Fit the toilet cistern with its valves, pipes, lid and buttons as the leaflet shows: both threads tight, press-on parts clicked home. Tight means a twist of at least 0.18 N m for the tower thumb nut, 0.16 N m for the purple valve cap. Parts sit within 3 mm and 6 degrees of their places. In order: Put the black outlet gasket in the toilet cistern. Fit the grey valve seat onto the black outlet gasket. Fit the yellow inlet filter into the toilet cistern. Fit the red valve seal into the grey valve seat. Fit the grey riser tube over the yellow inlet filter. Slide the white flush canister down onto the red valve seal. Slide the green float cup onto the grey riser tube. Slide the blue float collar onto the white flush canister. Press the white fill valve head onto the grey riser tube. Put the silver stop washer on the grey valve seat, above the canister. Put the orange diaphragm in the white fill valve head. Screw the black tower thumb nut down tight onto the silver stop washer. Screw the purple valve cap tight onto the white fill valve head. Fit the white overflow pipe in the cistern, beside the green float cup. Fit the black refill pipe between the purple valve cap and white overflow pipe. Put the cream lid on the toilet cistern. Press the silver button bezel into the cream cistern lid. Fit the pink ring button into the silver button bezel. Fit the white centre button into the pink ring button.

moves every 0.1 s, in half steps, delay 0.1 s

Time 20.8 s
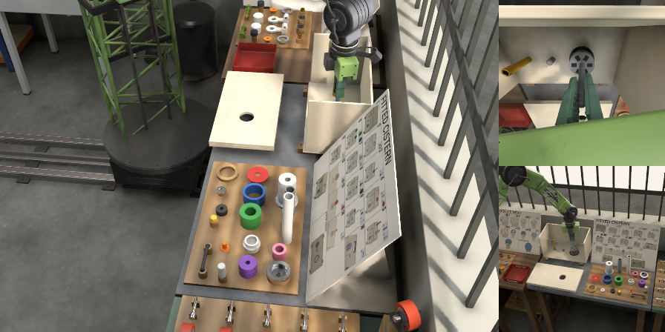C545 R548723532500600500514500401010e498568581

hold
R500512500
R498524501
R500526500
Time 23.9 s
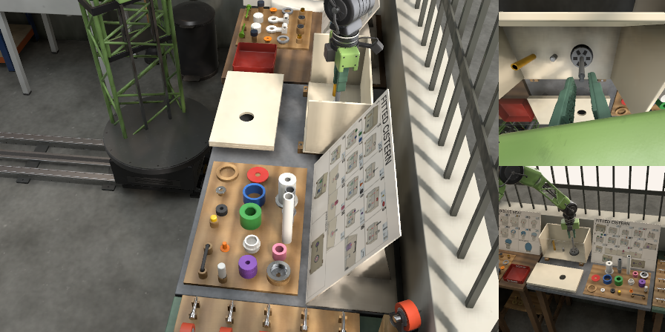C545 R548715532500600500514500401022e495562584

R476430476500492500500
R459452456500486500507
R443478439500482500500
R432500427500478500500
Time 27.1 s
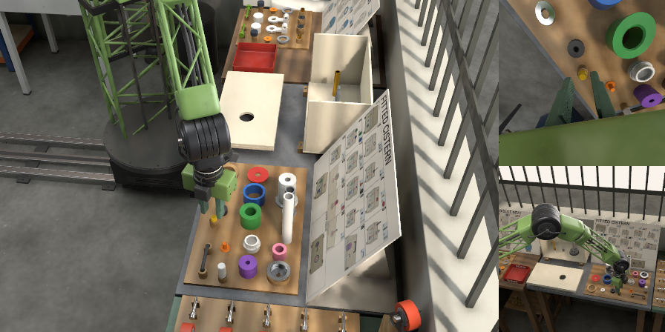C545 R469747450500600500593500462029e444602528

R500516500
R500508500
hold
R500498500500500500477
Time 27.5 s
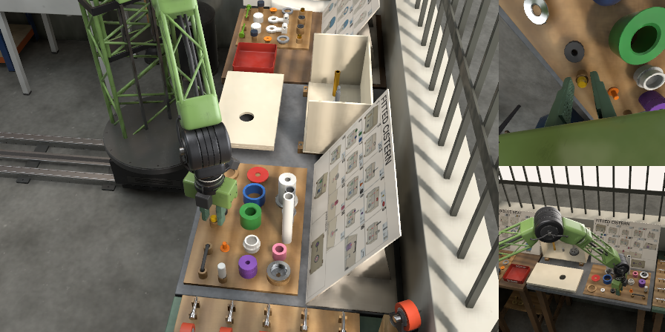C545 R469751450500600500593500462029e444605527

hold
hold
hold
hold
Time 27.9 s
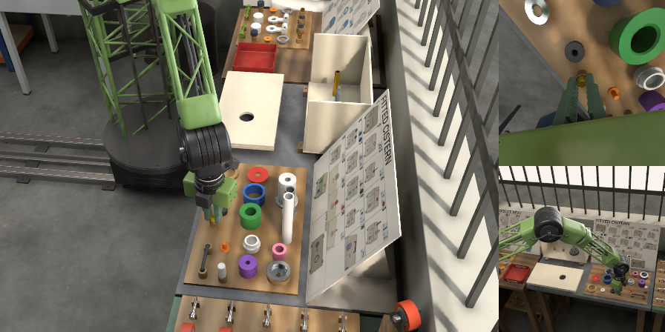C545 R469751450500600500593500462014e444605527

hold
hold
hold
R500476500
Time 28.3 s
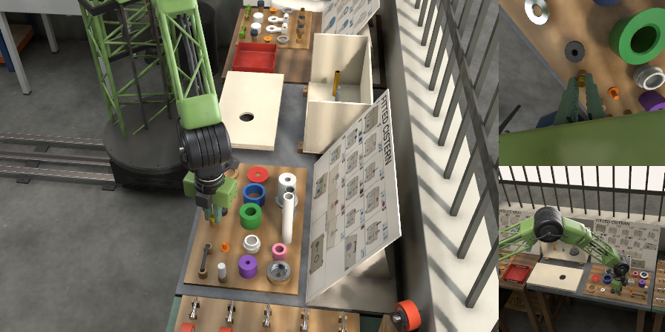C545 R469751450500600500593500462013e444605527

R504450503
R510428515
R519424528
R533428550
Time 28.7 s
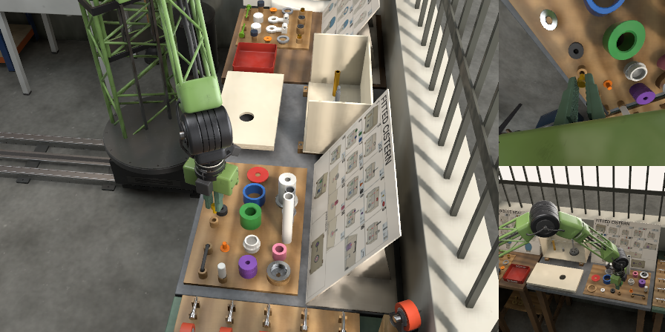C545 R470739452500600500593500462013e444597530

R547438568
R555452579
R557460583
R558464585
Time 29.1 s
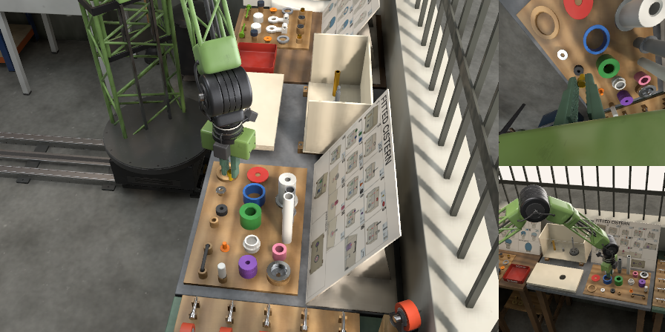C545 R481727467500600499593500462013e450582540

R560464584
R560464584
R560466584
R558464585
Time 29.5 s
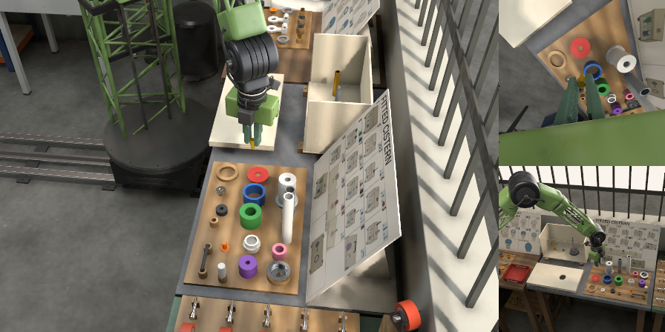C545 R494719485500600499593500462013e459570551

R558464585
R558464585
R560464584
R560466584
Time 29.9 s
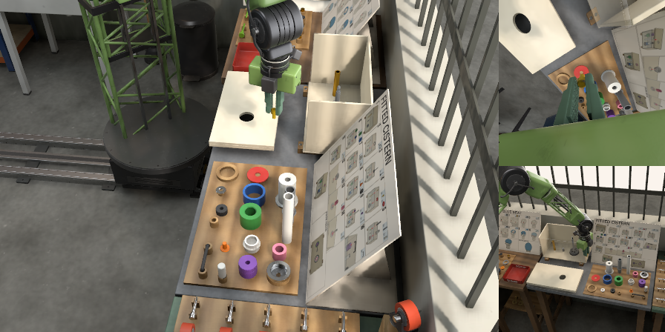C545 R507711503500600499593500462013e467560564

R560464584
R558466585
R560464584
R558464585
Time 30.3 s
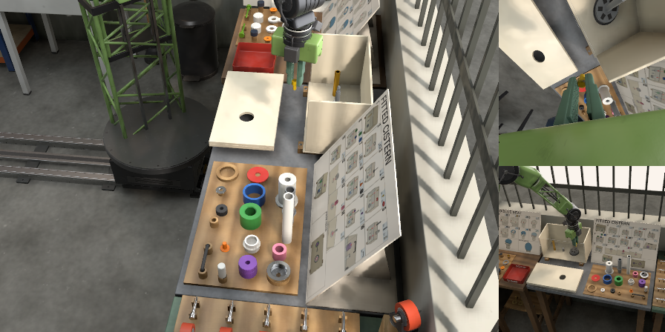C545 R520704522500600499593500462013e474551577

R559464582
R558466585
R560466584
R560466584
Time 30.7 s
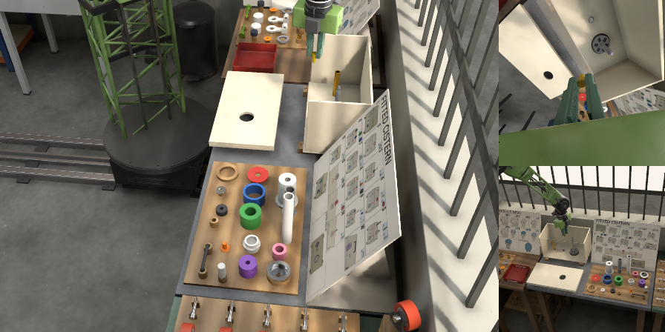C545 R533696540500600499593500462013e481544591

R558470585
R559482586
R557496583
R549522567
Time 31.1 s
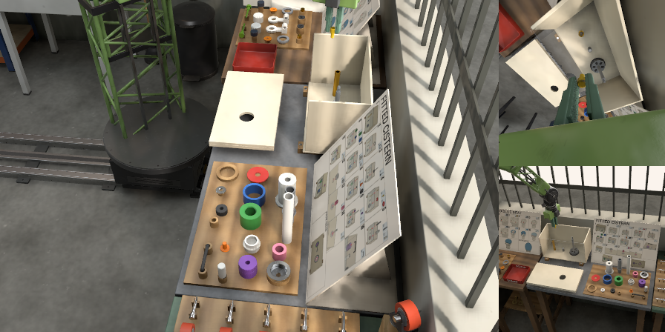C545 R546691559500600499593500462013e487539605

R535546549
R521576527
R510592511
R501596502
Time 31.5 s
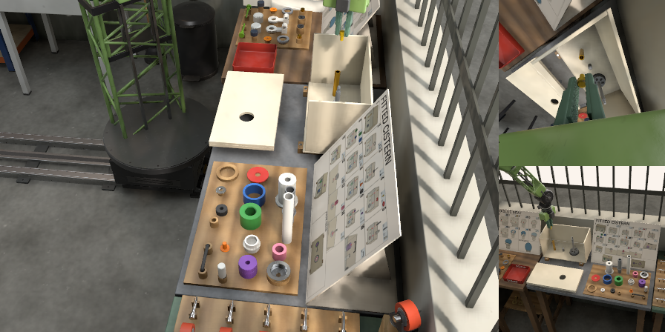C545 R553703568499600500593501463013e496545608

R498586501
R500566500
R500546500
R500522500
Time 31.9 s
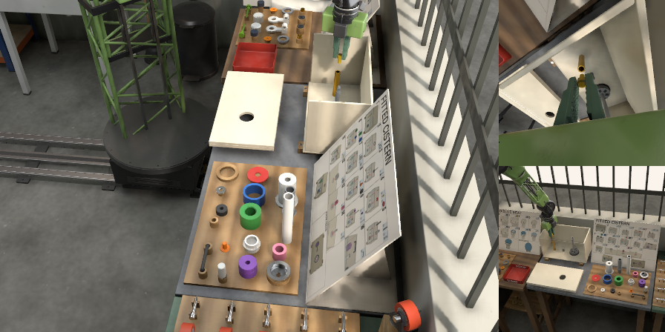C545 R553720568500600500593500462013e504556603

hold
R500500500
hold
R500502500
R500510500
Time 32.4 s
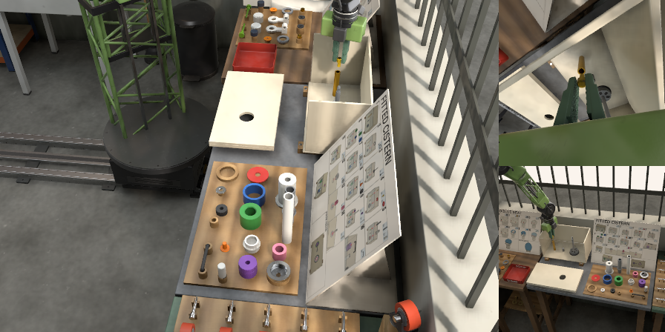C545 R553722568500600500593500462013e506558602

R498522501
R498524501
R500520500
R500518500
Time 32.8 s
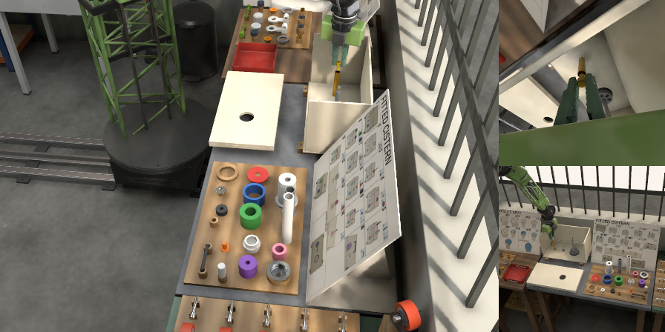C545 R552725568500600500593500462013e507561601

R500520500
R500518500
R500518500
R500520500
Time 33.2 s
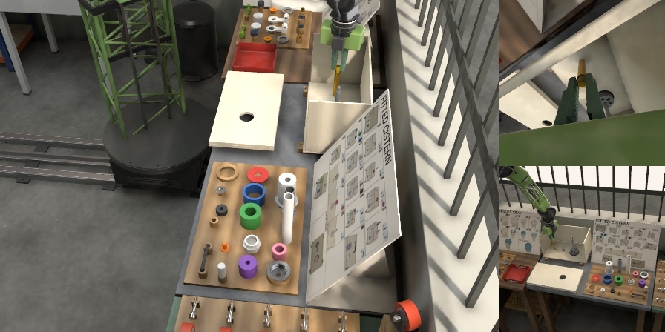C545 R552729568500600500593500462013e509563600

R500522500
R500524500
R500530500
hold
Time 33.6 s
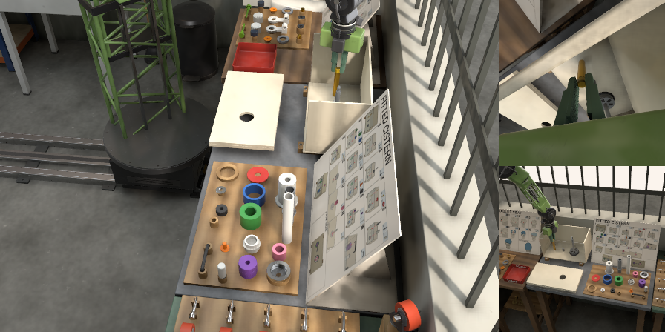C545 R553730568500600500593500462013e510564599

hold
hold
R500514500
R500504500500500500512
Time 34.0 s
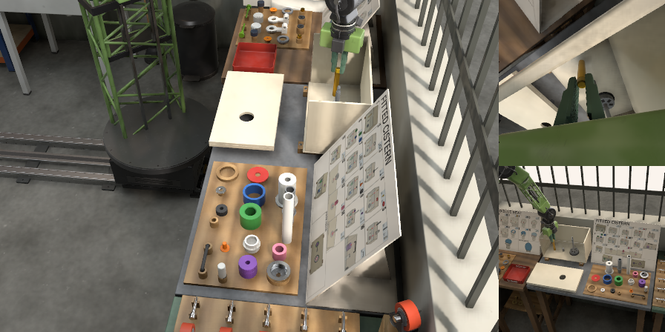C545 R553730568500600500593500462013e510565599

R500500500
hold
hold
R500496500
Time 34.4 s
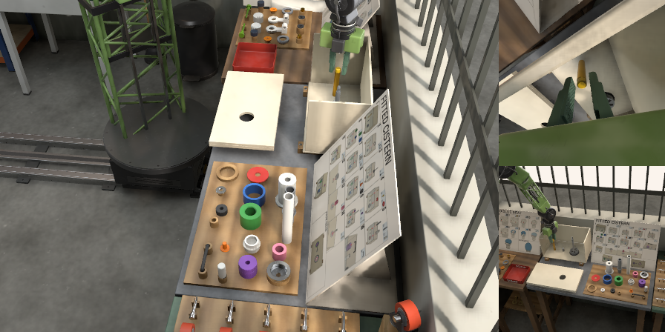C545 R553731568500600499593500462025e510564599

R500474500
R499446498
R496418497
R494406492500500500540
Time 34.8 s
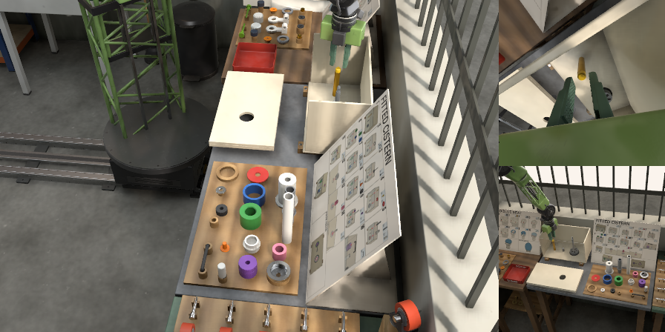C545 R552722568500600499593500462025e507560601

R482410474497504504540
R466424452495510507540
R450448431493512508536
R440466416493514508500
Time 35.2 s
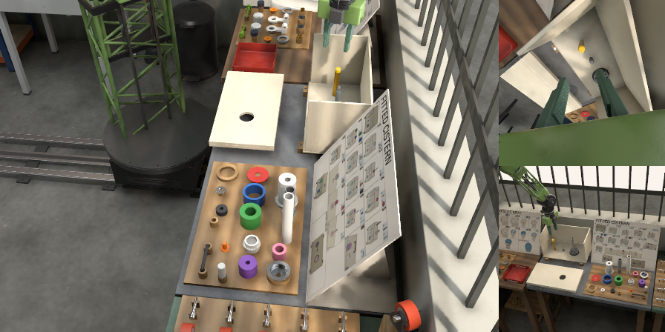C545 R547704560497600497591501458053e497548604

R434484408492516511500
R432494405490516512500
R432500405488516511500
R432504405488518511500
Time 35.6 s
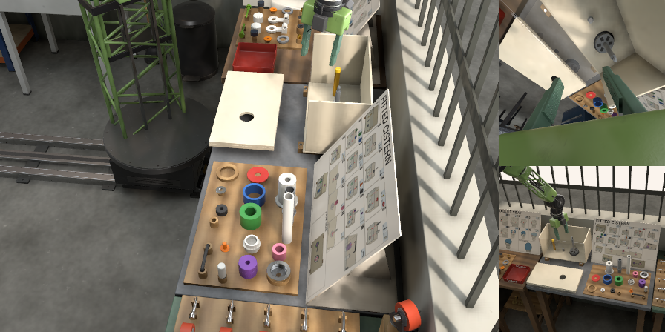C545 R532701541489599492585505448069e488547596

R435504406487518509500
R433504407485518510500
R431502407485518510500
R435504406485516510500
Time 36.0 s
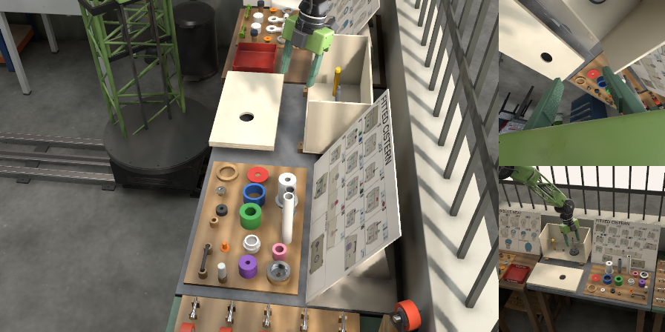C545 R517701520480597484577506436069e482550585

R432506405487516509500
R433512407487516509500
R436524409486514507500
R443540417486512507500
